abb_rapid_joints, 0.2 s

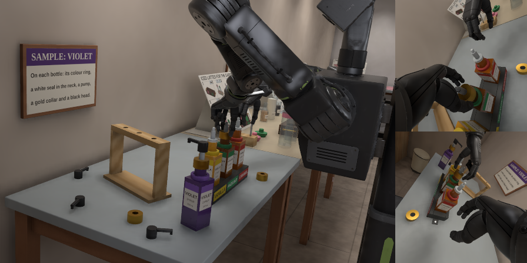R joints 110 82 -101 136 106 -58 -14, 364 -198 971, 0 0 -100, 41 91 0, 37, tips 13 15 104, 20 64 105, 5 64 105, -9 34 56, -18 33 50. L joints 136 27 -121 139 71 -44 84, 363 2 978, -1 0 -100, -78 62 1, 45, tips 13 -10 105, 20 -68 106, 5 -68 105, -9 -33 53, -18 -33 49. Torso joints 646. Base. Camera -52 1079 1249, 41 -88 -24, -89 -44 9
T_ROB_R: MoveAbsJ [109.6,81.7,-100.9,136.1,106.1,-57.5,-13.7], vmax, fine, tool0;
T_ROB_R: g_MoveTo 36.7;
T_ROB_R: Set_thumb [12.8,14.7,104.3];
T_ROB_R: Set_index [20.2,63.6,105.4];
T_ROB_R: Set_middle [5.5,64.4,104.9];
T_ROB_R: Set_ring [-8.8,33.5,55.6];
T_ROB_R: Set_little [-18.0,32.9,50.0];
T_ROB_L: MoveAbsJ [136.2,26.8,-121.2,138.6,70.7,-43.6,84.0], vmax, fine, tool0;
T_ROB_L: g_MoveTo 45.0;
T_ROB_L: Set_thumb [13.1,-10.3,104.8];
T_ROB_L: Set_index [19.6,-67.8,105.8];
T_ROB_L: Set_middle [5.0,-68.1,105.3];
T_ROB_L: Set_ring [-8.5,-33.1,52.8];
T_ROB_L: Set_little [-17.9,-32.8,48.6];
Set_torso [645.6];
Set_base [0.0,0.0,0.0];

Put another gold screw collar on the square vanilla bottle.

T_ROB_R: MoveAbsJ [109.7,81.8,-100.9,136.1,106.1,-57.6,-13.6], vmax, fine, tool0;
T_ROB_R: g_MoveTo 36.8;
T_ROB_R: Set_thumb [13.0,15.1,104.3];
T_ROB_R: Set_index [20.2,64.3,104.6];
T_ROB_R: Set_ring [-8.8,33.5,55.7];
T_ROB_R: Set_little [-17.8,33.0,50.0];
T_ROB_L: MoveAbsJ [143.3,28.9,-118.5,135.9,86.3,-42.9,72.9], vmax, fine, tool0;
T_ROB_L: g_MoveTo 46.4;
T_ROB_L: Set_thumb [12.9,-9.5,104.8];
T_ROB_L: Set_index [19.5,-68.5,105.8];
T_ROB_L: Set_middle [5.0,-68.8,105.3];
T_ROB_L: Set_ring [-7.8,-33.3,53.9];
T_ROB_L: Set_little [-17.6,-33.0,48.8];
